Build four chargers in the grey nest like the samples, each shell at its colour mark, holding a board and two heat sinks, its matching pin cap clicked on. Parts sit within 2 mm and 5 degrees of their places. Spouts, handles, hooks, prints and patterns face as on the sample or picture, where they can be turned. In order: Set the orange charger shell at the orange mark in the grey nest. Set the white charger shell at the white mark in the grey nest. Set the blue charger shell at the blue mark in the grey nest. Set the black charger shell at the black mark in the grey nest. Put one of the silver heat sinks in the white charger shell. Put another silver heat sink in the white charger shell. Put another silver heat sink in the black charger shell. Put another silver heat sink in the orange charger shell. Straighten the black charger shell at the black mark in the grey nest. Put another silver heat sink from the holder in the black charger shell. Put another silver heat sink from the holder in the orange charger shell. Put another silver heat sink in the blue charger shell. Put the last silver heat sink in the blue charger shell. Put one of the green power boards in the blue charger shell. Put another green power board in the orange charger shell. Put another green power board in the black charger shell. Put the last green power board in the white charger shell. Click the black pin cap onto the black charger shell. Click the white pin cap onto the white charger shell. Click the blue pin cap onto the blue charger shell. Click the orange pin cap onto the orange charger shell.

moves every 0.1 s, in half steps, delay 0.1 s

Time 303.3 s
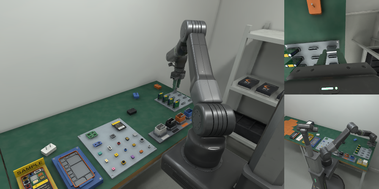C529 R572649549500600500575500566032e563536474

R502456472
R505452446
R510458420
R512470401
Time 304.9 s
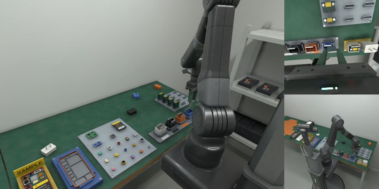C529 R582634476500600500575500566032e568498426

R502508486
R500502496
R499500498
hold
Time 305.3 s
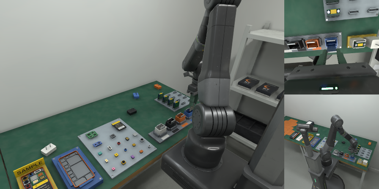C529 R582636472500600500575500566032e568498426

hold
R499504498
R499510498499500498500
R498514501
R498518501
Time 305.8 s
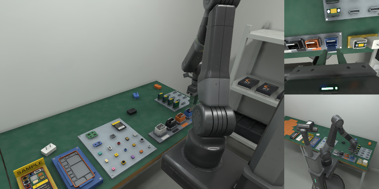C529 R582637472501600499575500566032e568498427

R499520498
R501522497
R499526498
R499528498
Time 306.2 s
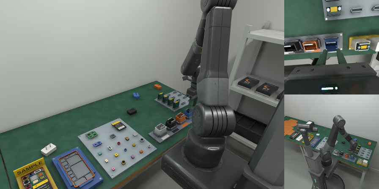C529 R582642472501600499575500566032e568500432

R499526498
R500520500
R499512498
hold
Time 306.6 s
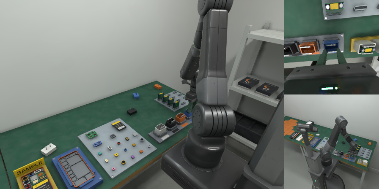C529 R582647472501600499575500566032e567504438

hold
hold
R499500498500500500512
hold
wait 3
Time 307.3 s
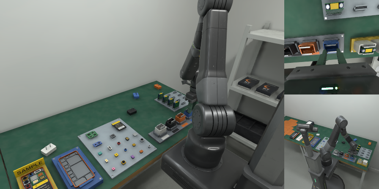C529 R582648472501600499575500566032e567504438

hold
R501496497
R499486498
R497474504500500500517
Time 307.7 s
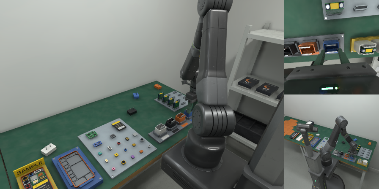C529 R582647472501600499575500566044e567504438

R485468520
R473470540
R457484563501500502500
R447498579
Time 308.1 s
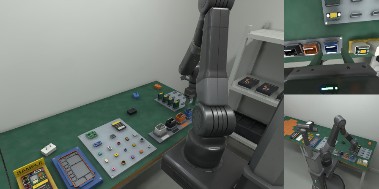C529 R579642476501600499575500566061e566502434

R446510581
R451514573
R466516550
R482514527
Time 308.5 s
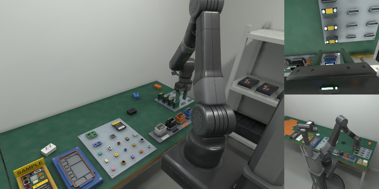C529 R568643493500600499575500566061e560507443

R493508508503500501500
R498502501
hold
hold
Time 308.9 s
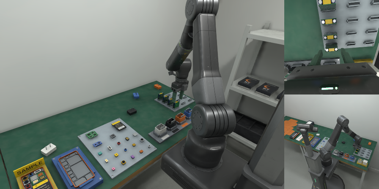C529 R565645497500600500575500566061e559509446

R499504498
R499512498
R499514498
R500514496500500500460
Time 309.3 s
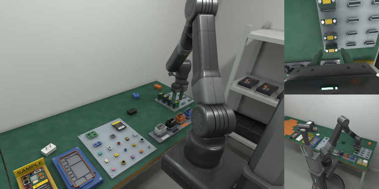C529 R565647497500600500575500566061e559510447

R501510497500500500460
R499506498500500500460
R499502498
R499500498500500500460
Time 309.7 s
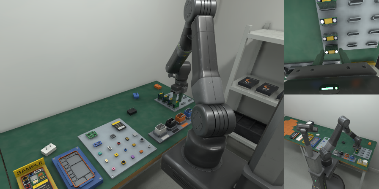C529 R565649497500600500575500566044e558512449

R501500497500500500490
R501500497500500500490
R501500497500500500490
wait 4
R499488498
R502472495
R509456482
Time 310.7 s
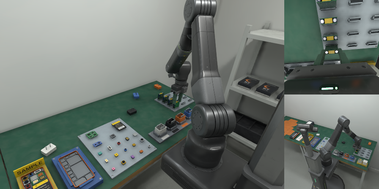C529 R565649497500600500575500566044e558511448

R522446463
R536448441
R545456423
R549466421
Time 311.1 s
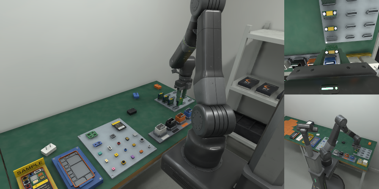C529 R570638490500600500575500566044e562504437

R545472427
R531486450
R517500470
R506504488
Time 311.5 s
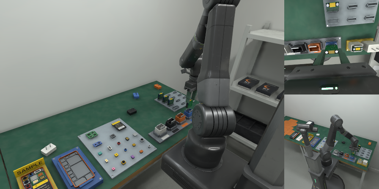C529 R579633475500600500575500566044e567497425

hold
R499500498
hold
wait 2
R500502500
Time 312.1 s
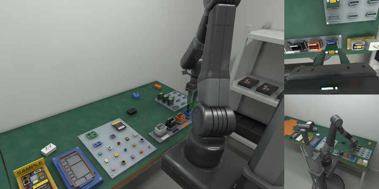C529 R580634474500600500575500566044e568497425

R500506500
R499512498
R501516497
R499518498
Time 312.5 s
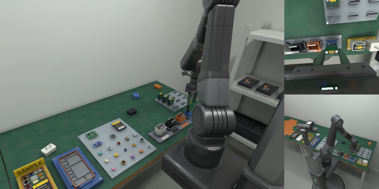C529 R580636474500600500575500566044e567498426

R499520498
R499520498
R500522500
R500526500
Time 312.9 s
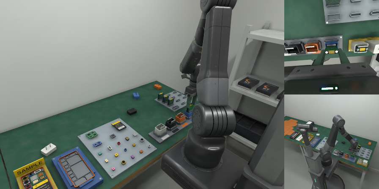C529 R580640474500600500575500566044e567500431

R499530498
R499528498
R499522498
hold
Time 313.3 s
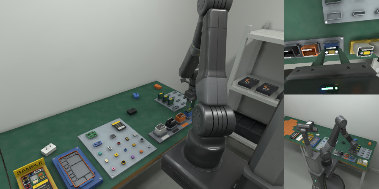C529 R580647474500600500575500566044e567503437

hold
hold
R499500498
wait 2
R499500498500500500512
hold
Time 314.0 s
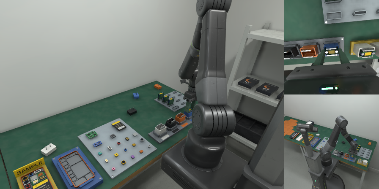C529 R580648474500600500575500566044e566504439

hold
hold
R501498497
R501490497
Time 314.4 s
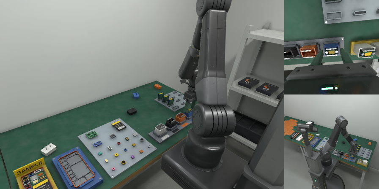C529 R580648474500600500575500566056e566504439

R499478498500500500505
R490468511
R478464528
R463472551
